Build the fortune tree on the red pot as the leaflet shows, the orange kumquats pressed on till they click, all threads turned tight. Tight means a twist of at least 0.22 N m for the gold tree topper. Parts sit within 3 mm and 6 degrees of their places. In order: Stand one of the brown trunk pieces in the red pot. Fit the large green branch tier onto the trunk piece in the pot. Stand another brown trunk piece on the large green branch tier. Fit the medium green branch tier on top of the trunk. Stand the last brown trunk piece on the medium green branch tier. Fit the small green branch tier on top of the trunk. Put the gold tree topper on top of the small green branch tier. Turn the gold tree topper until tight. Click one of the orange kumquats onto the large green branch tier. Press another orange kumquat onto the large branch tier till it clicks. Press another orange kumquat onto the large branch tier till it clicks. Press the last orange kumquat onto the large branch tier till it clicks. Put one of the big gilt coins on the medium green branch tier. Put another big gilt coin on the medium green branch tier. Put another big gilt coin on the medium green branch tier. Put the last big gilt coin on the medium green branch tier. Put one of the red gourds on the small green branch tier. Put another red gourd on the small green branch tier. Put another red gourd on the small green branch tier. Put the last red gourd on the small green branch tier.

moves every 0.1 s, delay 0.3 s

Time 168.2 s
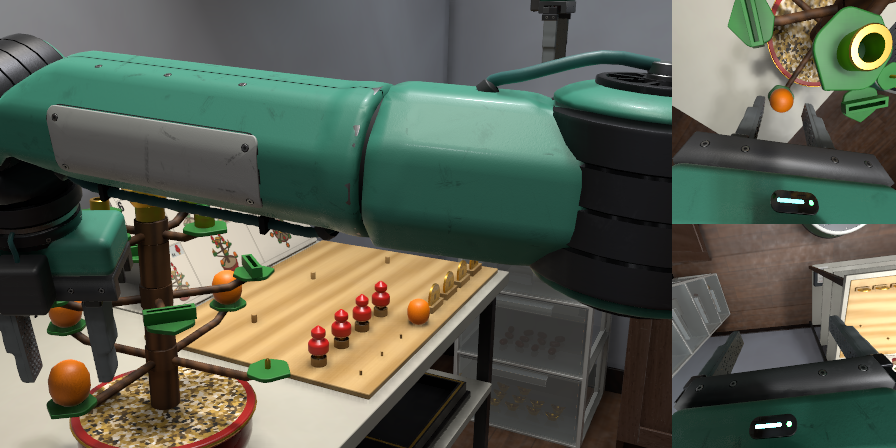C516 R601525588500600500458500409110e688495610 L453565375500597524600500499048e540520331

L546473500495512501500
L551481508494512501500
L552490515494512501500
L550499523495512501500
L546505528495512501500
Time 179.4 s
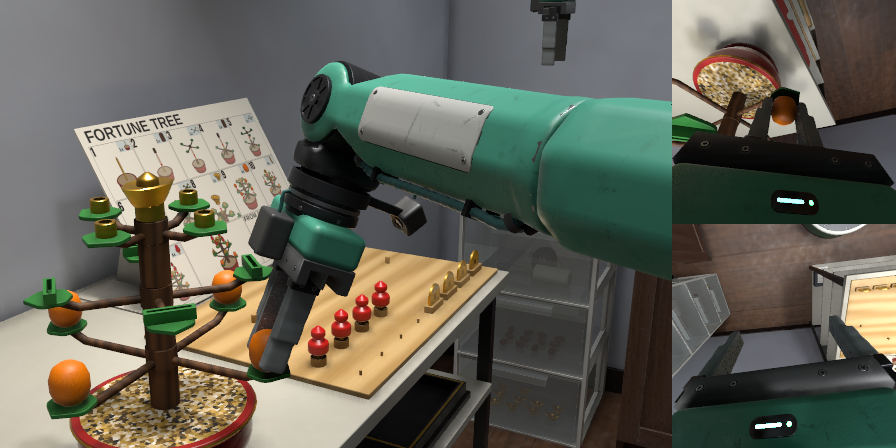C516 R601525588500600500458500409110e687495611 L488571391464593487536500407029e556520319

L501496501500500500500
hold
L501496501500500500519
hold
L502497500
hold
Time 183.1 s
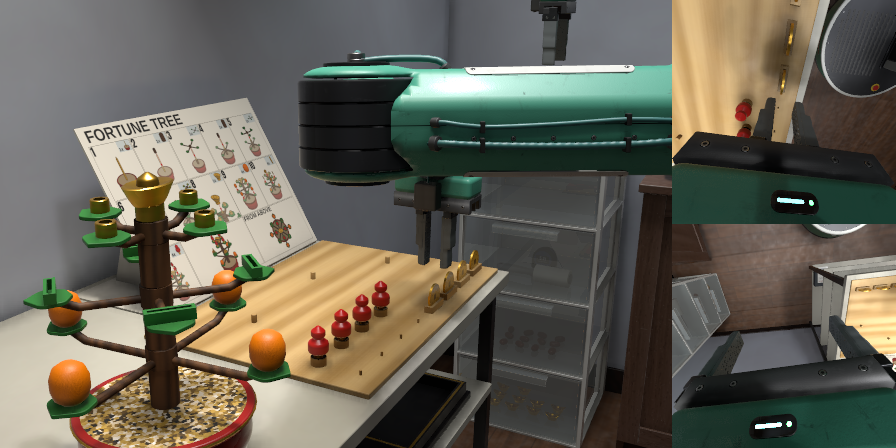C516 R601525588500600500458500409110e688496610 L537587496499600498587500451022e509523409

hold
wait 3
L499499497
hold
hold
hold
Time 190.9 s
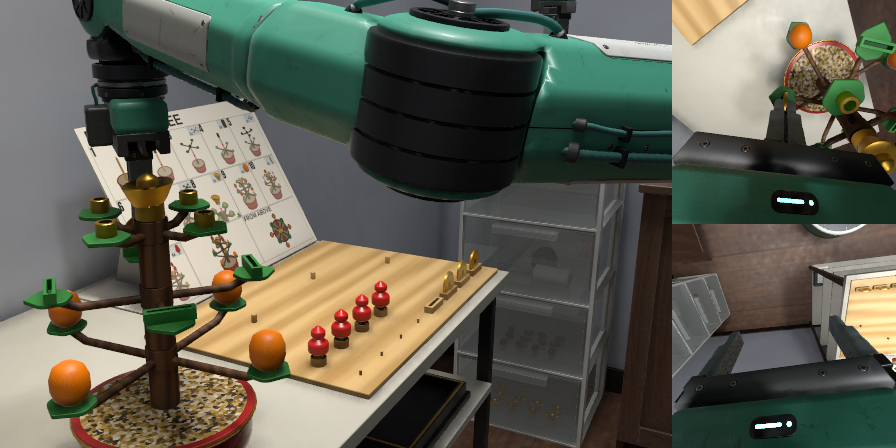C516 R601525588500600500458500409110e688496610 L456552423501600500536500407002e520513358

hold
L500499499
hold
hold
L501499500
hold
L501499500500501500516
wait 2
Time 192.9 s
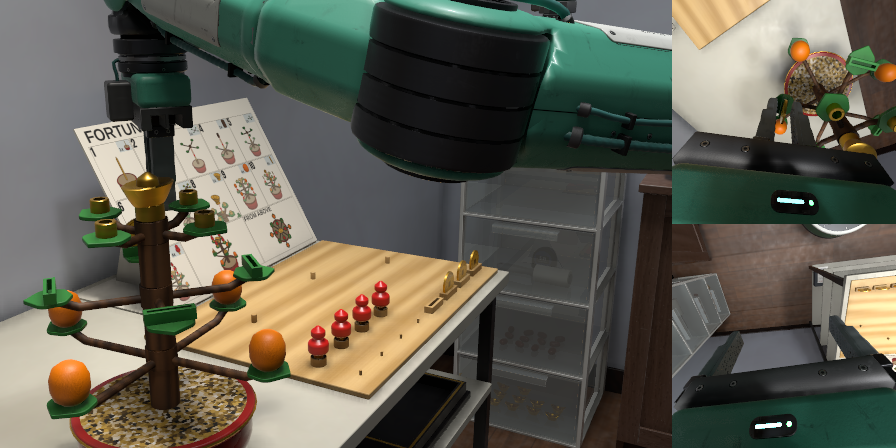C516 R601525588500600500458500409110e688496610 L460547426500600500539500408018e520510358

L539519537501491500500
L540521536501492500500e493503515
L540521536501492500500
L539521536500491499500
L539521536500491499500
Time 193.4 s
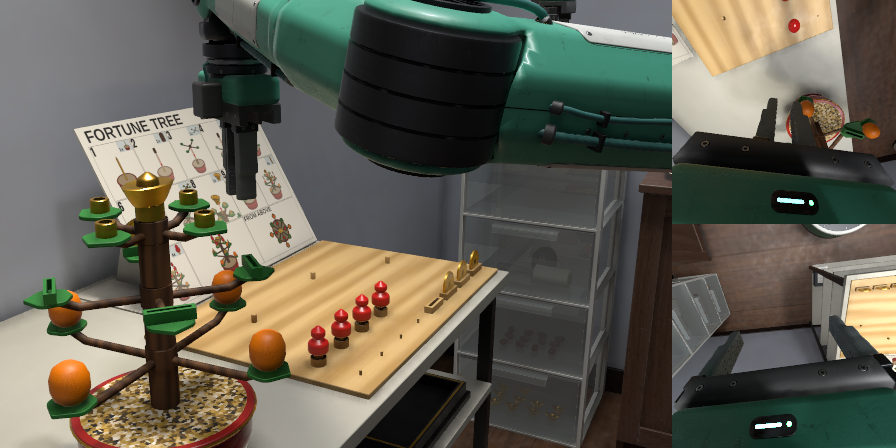C516 R601525588500600500458500409110e688496610 L477549445500600499552500415018e518511364

L539520537501492500504
L539520537501492500500
L539521536500491500500e491504534
L539521536500491500500e492503536
L539521536501491500500
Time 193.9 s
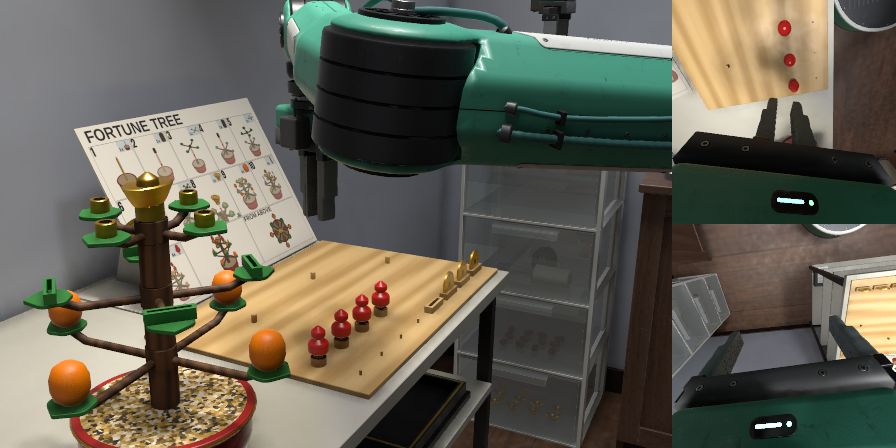C516 R601525588500600500458500409110e688496610 L500562467500600499566500425019e513513375

L539521536501492500500
L539521535500492500500
L538520535500492500500
L537519535501491500500
L534518531501492500500
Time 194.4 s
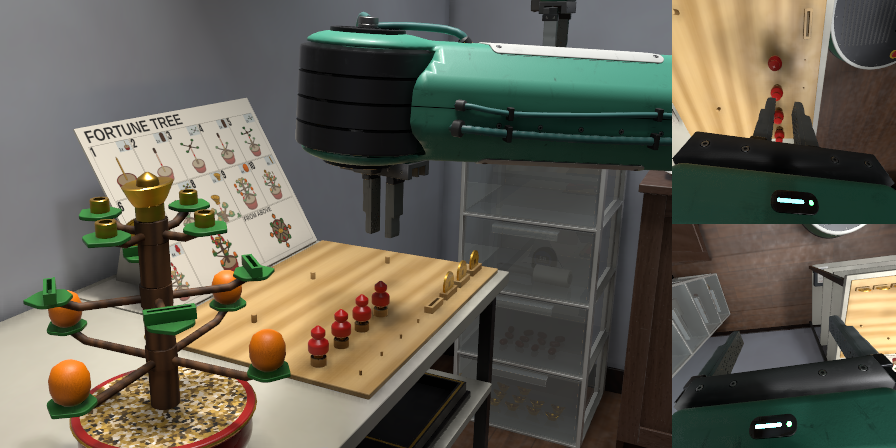C516 R601525588500600500458500409110e688496610 L520573487500600499577500436022e509516395

L530516527501494500500
L525513522501495499500
L520510518500495500500
L514508512500496500500
L510505508
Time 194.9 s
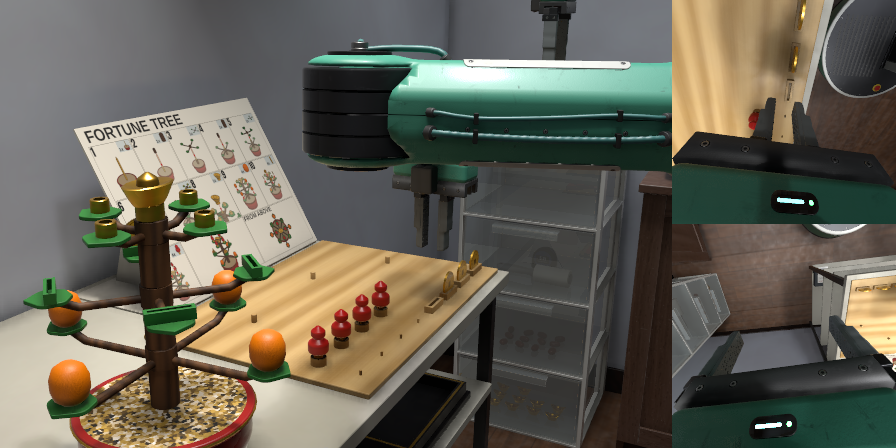C516 R601525588500600500458500409110e688496610 L539584505500600499585500448022e509522417

L505502504
hold
hold
hold
hold
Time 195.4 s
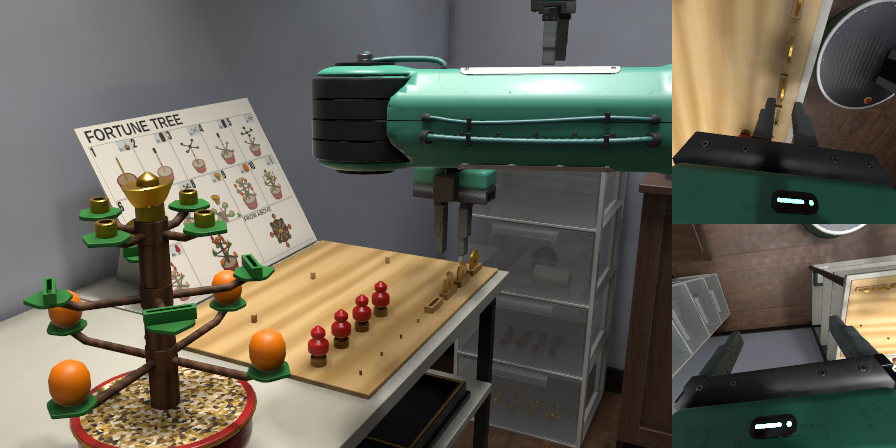C516 R601525588500600500458500409110e687496610 L546588512500600499588499452022e511525426

hold
L500499498
hold
L500499498
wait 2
L500509499502500499500
L500518500504500498500e499510494
L500522500504500498500e499513493
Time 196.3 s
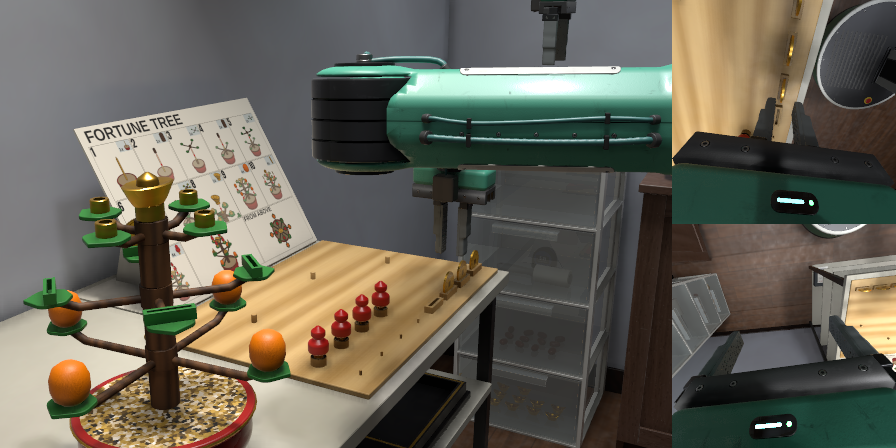C516 R601525588500600500458500409110e688496610 L545588511500600499588500452022e511525426

L500520500503500499500
L500516500
L500511499
L501505499
hold
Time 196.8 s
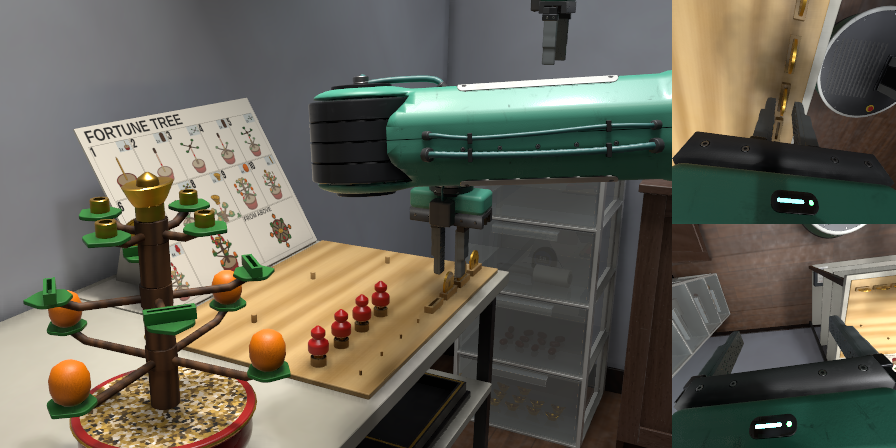C516 R601525588500600500458500409110e688496610 L545597512503600504588500452022e511530424

hold
L500499499500500500478
hold
hold
hold
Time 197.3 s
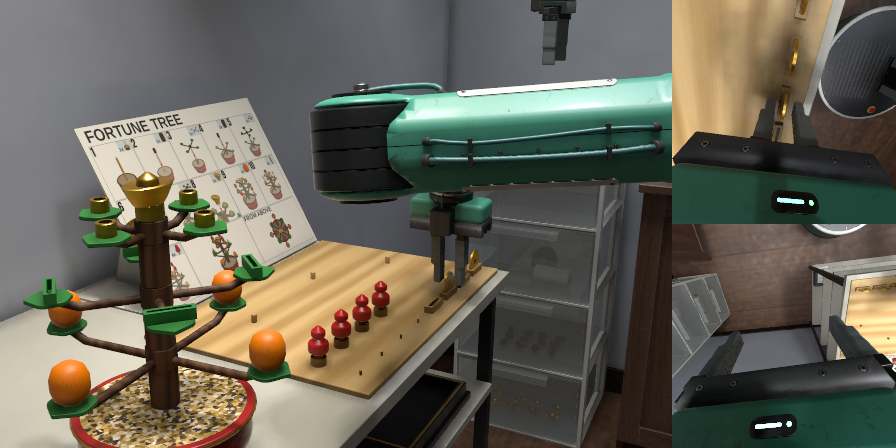C516 R601525588500600500458500409110e688496610 L545600512502600504588500452022e511531424

hold
hold
L501491498
L500481497
L494475493500499500500
L487473486500497500500
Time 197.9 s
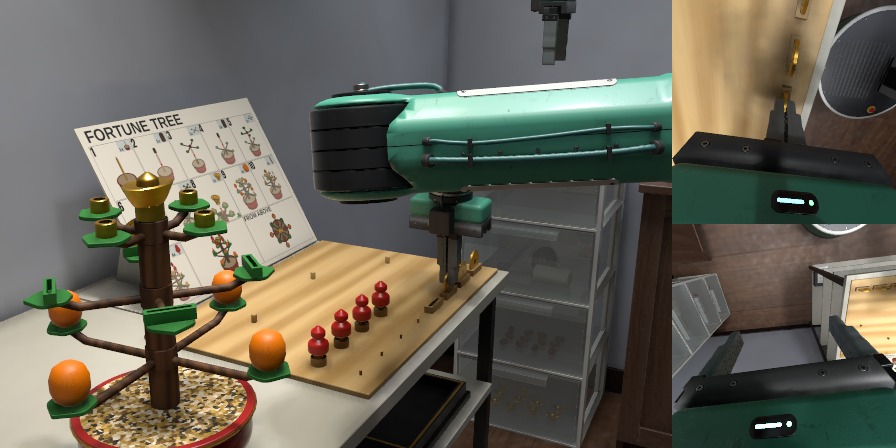C516 R601525588500600500458500409110e688496610 L545599512502600504588500452002e511531424

L477472476500495500500
L469472468500494500500
L465474464500493500500
L465475464499492500500
L465475465499492501500
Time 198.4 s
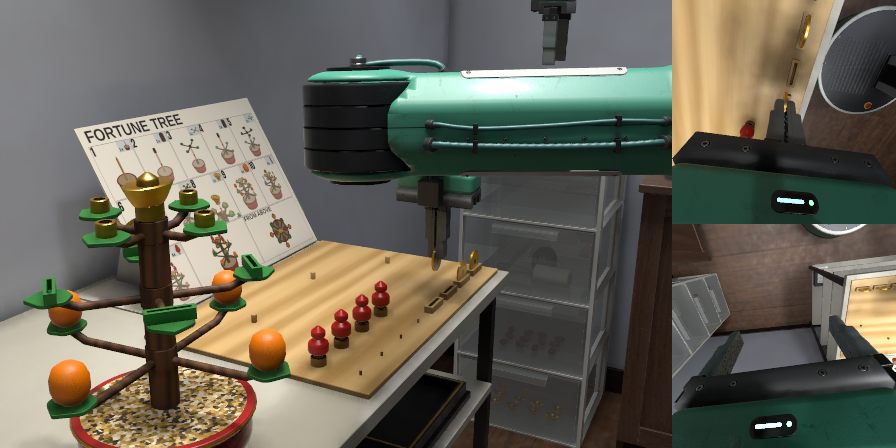C516 R601525588500600500458500409110e688496610 L538586505502600504590500457002e509525416

L465475465499493501500
L465475464499493500500e505485463
L465474464499493500500
L465473464499493500500
L465474465499493500500
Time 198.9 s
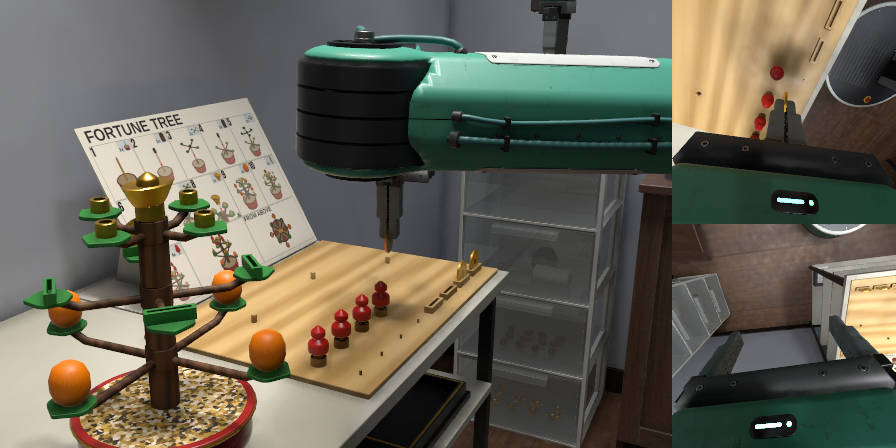C516 R601525588500600500458500409110e688496610 L519573486501600504595500469002e509518394

L465475465500492500500
L465475465500492501500
L465475464499493501500
L465474464499493500500
L465475465499493500500e507491484
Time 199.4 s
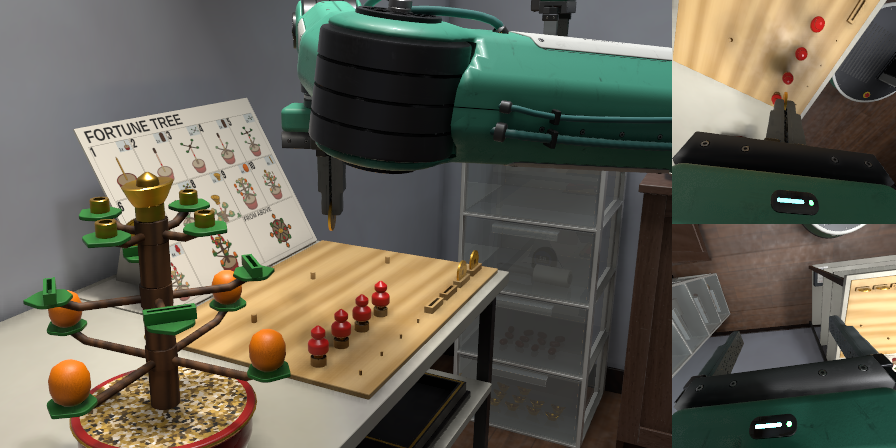C516 R601525588500600500458500409110e688496610 L502561470501600503598499481002e513513376

L465475465499492501500e507489486
L466475464499492501500
L466476464499493500500
L465475464500493500500
L465475464500493500500
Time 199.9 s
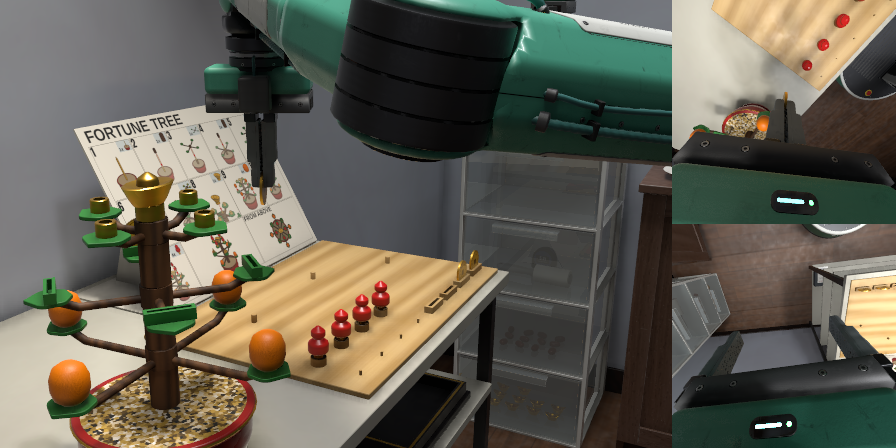C516 R601525588500600500458500409110e688496610 L483547451500600502600500495002e518508365

L466475464499493501500
L467476464499493501500
L466478462499492501500
L467482460499492500500
L468490458499492500500e501491503
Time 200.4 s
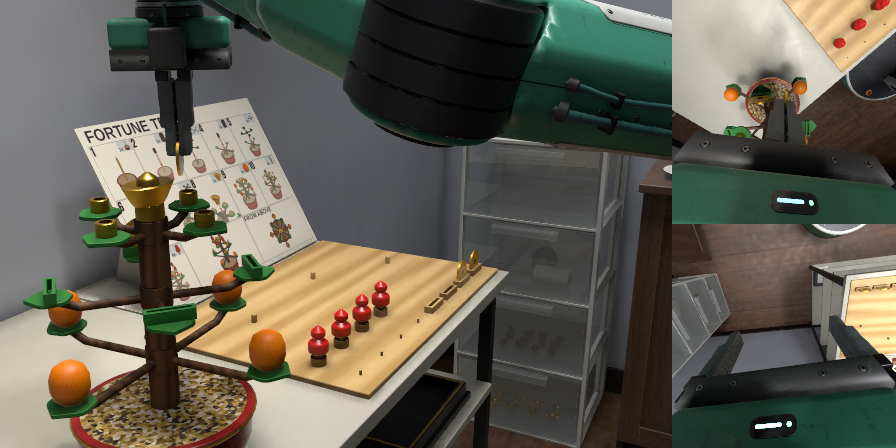C516 R601525588500600500458500409110e688496610 L462534430500600502600499510002e520505361

L471498457499492501500e500495501
L476511458499492501500
L483523462499492501500
L491530469499493500500
L497531476499493500500
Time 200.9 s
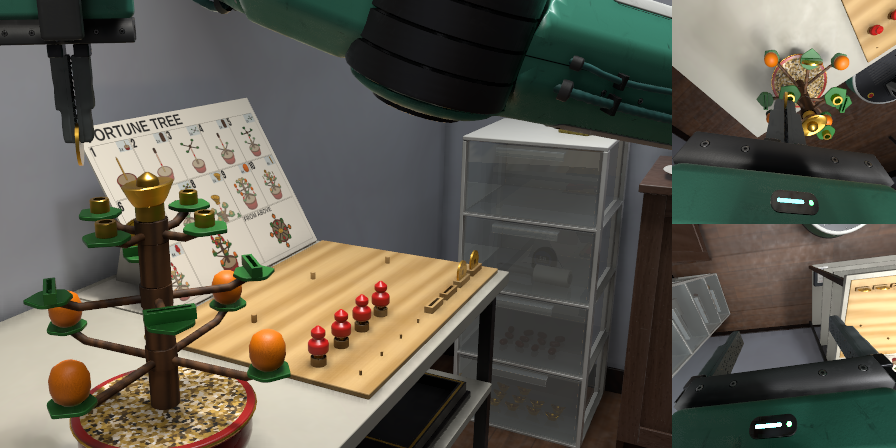C516 R601525588500600500458500409110e688496610 L445528408500600501597499524002e520501361

L502529485500495500500
L504524490500496501500
L504517495
L504512497500498500500
hold
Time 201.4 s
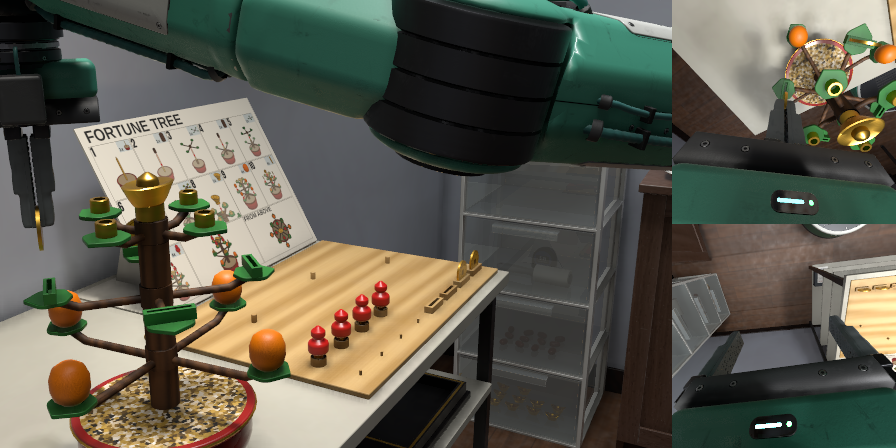C516 R601525588500600500458500409110e688496610 L442544395500600500594500535002e523508355

hold
hold
L501499500
hold
hold
L502499500
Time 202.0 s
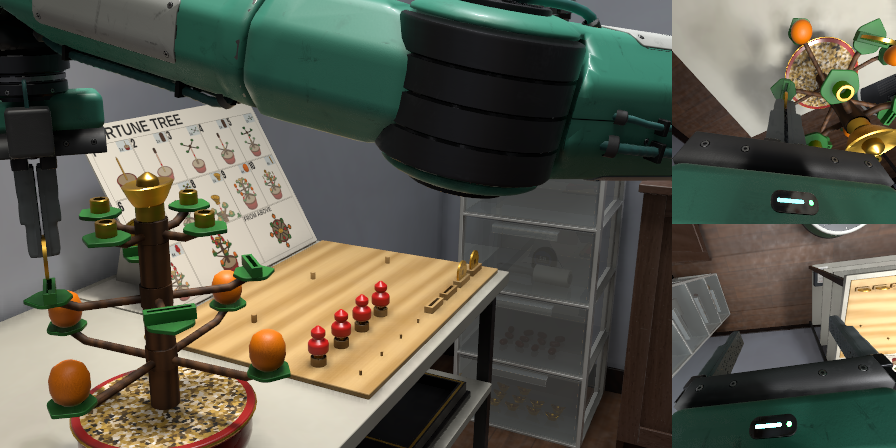C516 R601525588500600500458500409110e688496610 L443548394500600500593500538002e524511352

hold
hold
L501499500
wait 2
L500501502500502500500
L499503504500503500500
L500505503
L501506501
L501504499
hold
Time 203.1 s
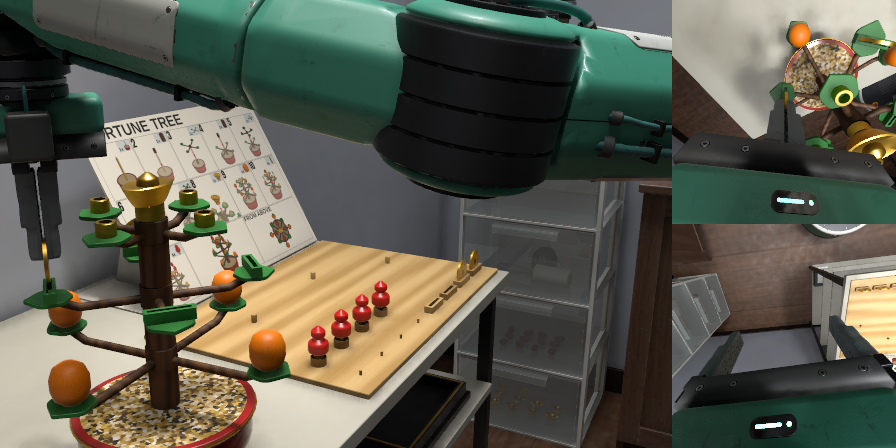C516 R601525588500600500458500409110e688496610 L442550395500600500594500535002e523511353

hold
hold
L501501500
L501503500
L502504500
L502502500
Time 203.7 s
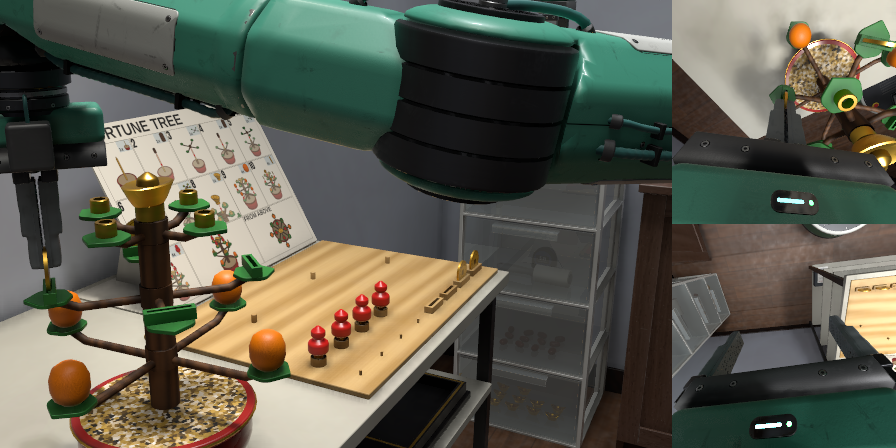C516 R601525588500600500458500409110e688496610 L442551395500600500594500535002e523512353

L501500500
hold
hold
L501500499
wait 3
L502500498
hold
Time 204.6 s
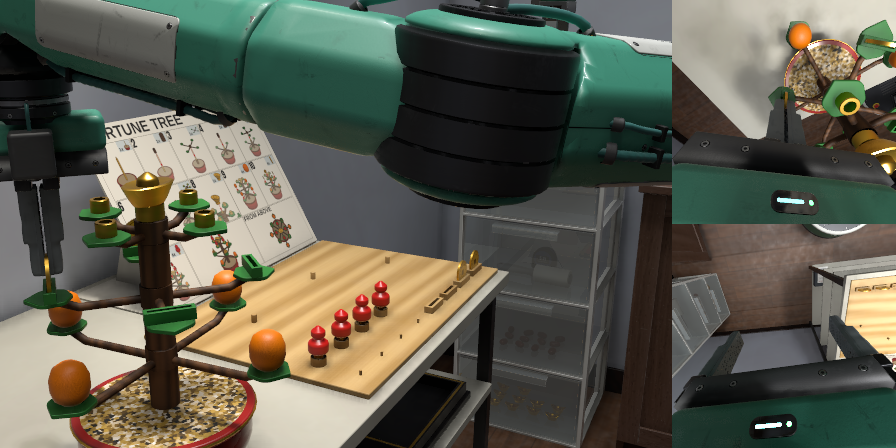C516 R601525588500600500458500409110e688496610 L442553395500600500594500535002e523512352

hold
L501500499
hold
L501500499500500500516
hold
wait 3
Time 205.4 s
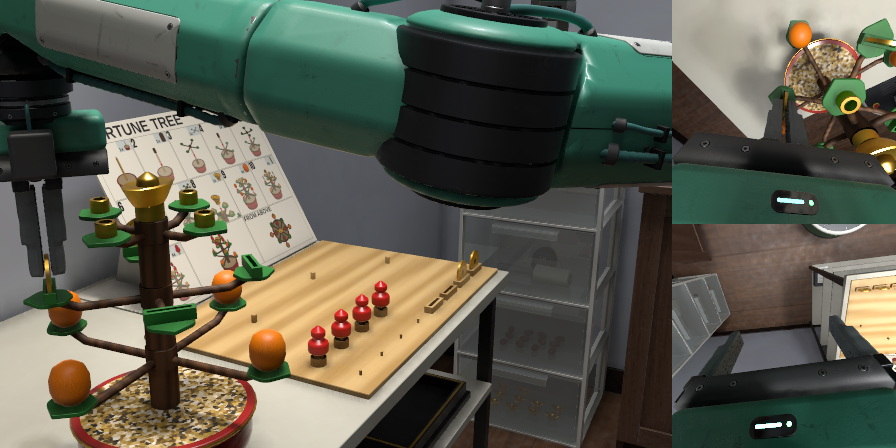C516 R601525588500600500458500409110e688496610 L442553395500600500594500535005e524512352

hold
hold
L500489502500501500500
L499480503500502500500
L499472506500503500500
L500468510500503500500
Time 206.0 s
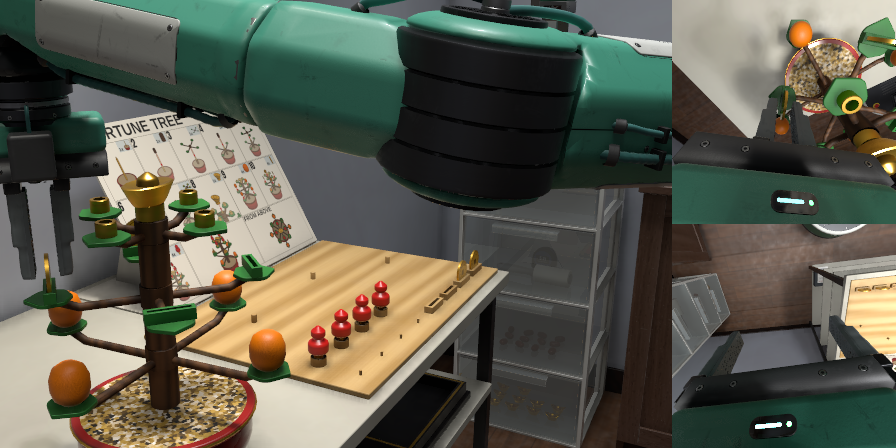C516 R601525588500600500458500409110e688496610 L442553395500600500594500535018e524513352

L502464518500505500500
L505465524499506500500
L512472533499507501500e495485516
L520483539500508500500
L528496541501508500500
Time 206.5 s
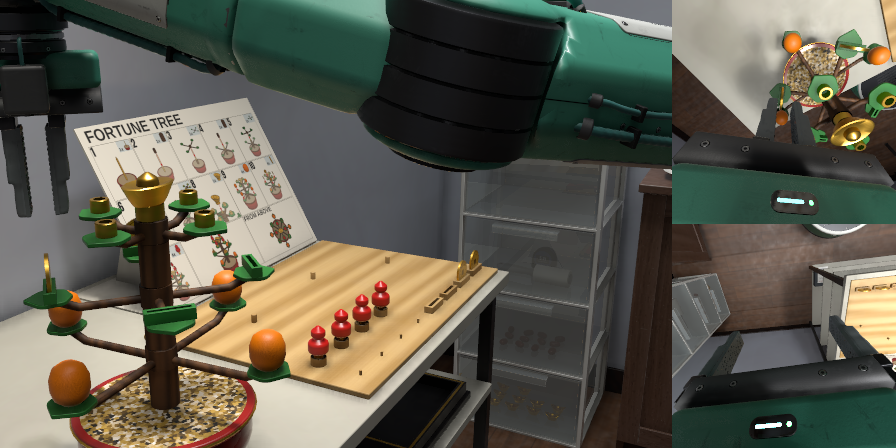C516 R601525588500600500458500409110e688496610 L442541399500600500595500531018e521507357

L533508542500508500500
L536517540500507500500
L538521539501507500500
L539522537501507499500
L539522537500507499500e496505506
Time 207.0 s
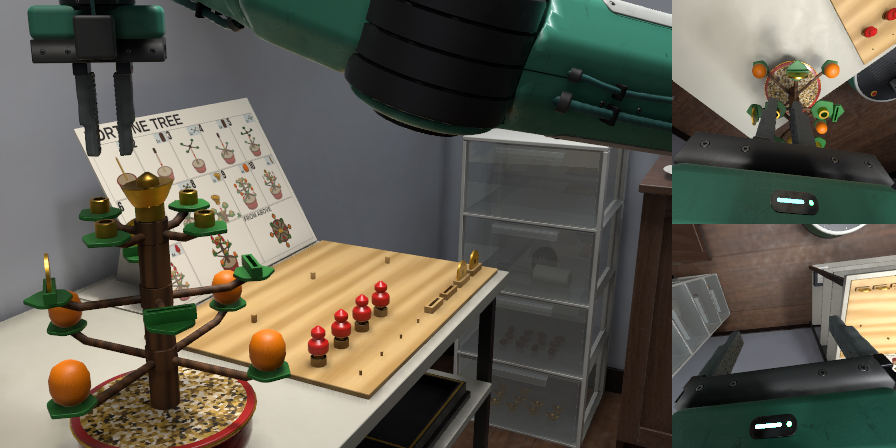C516 R601525588500600500458500409110e688496610 L453533420500600499599500516018e520504361

L538521538500507500500e495503509
L538520539501507500500
L539519539501507499500
L539519538501507499500
L538518538501507500500
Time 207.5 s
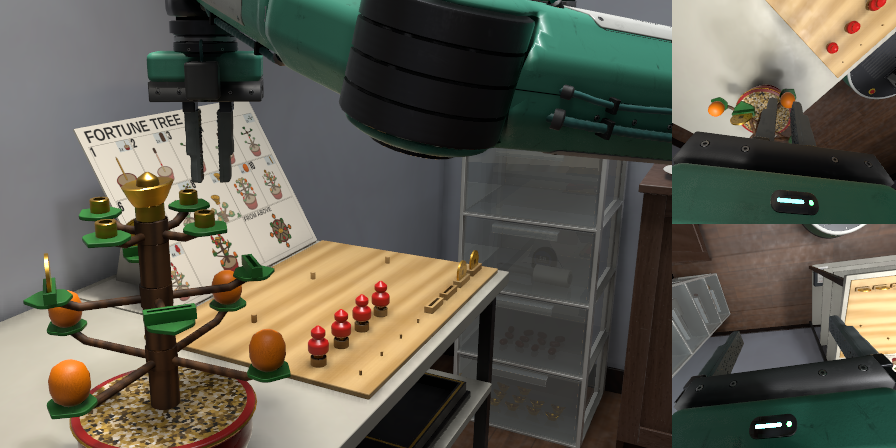C516 R601525588500600500458500409110e688496610 L472544441499600499600501503018e519507362

L538519538500507500504
L538519538500507500500e490504529
L538520538500507500500e491502529
L538520538501507500500
L538520537501507499500
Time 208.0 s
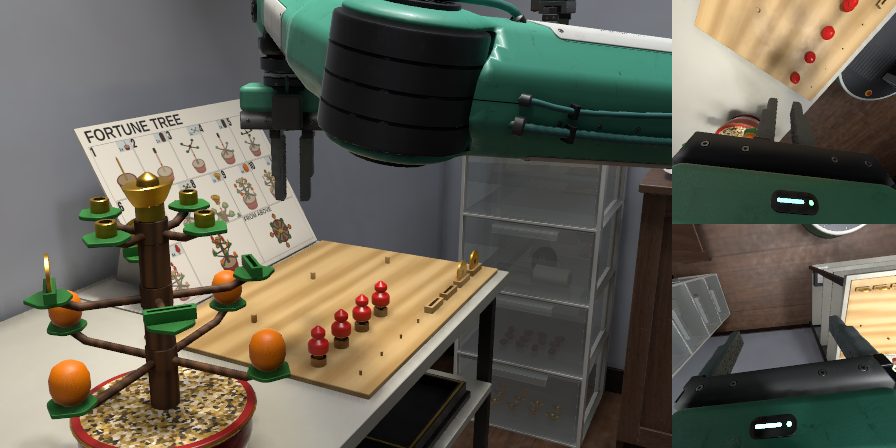C516 R601525588500600500458500409110e688496610 L492555462500600500600500490018e514511372

L538520537500507499500
L538519538500507500500
L538519538501507500500
L538519537501507500500
L538519537501507500500e500506546
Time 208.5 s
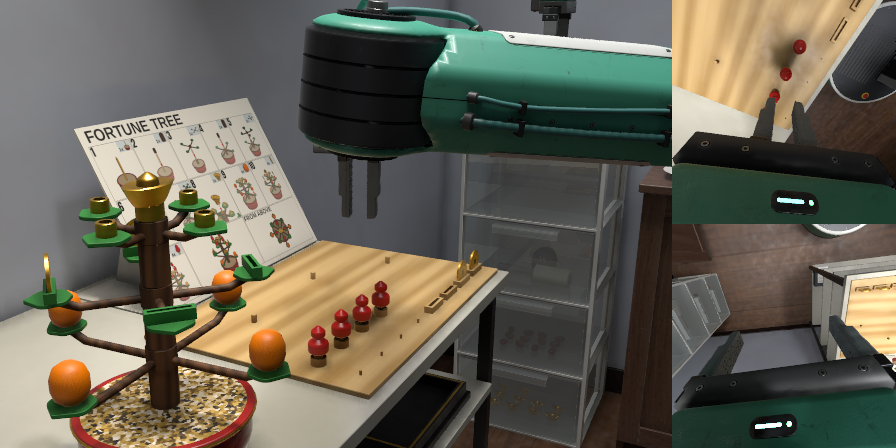C516 R601525588500600500458500409110e688496610 L512566482500600499597500477022e510513390

L537519537500507500500
L536519537500507500500
L536519536501507500500
L533517532501506500500
L529514527501506500500
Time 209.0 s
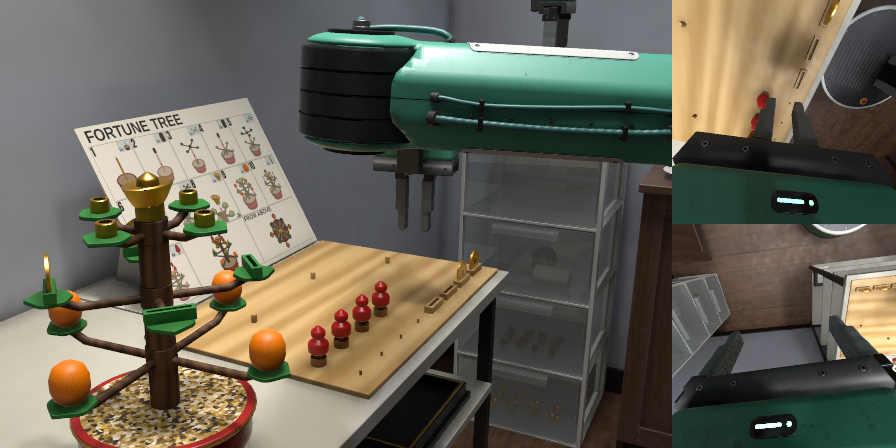C516 R601525588500600500458500409110e688496610 L530575501500600500594500466022e509517414

L523511523501505500500
L519509518501504500500
L514507513
L510504509500501500500
L505502504500501500500
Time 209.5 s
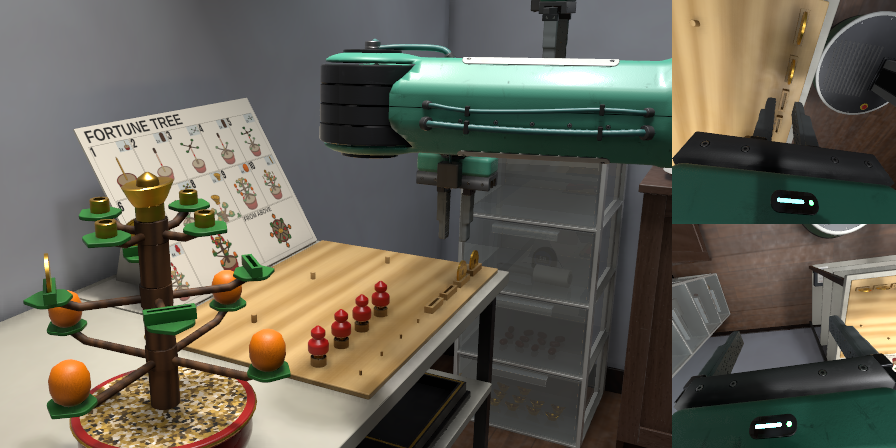C516 R601525588500600500458500409110e688496610 L548585520500600500589500455022e513522435

L502500500
hold
hold
hold
hold
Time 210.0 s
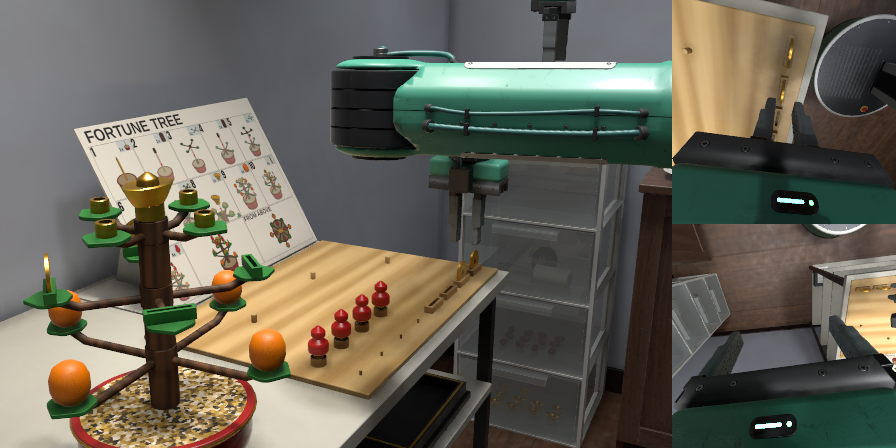C516 R601525588500600500458500409110e687496610 L553588525500600500588500452022e515524440

hold
L500499498
hold
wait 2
L500509499502500499500
L499519499504500498500
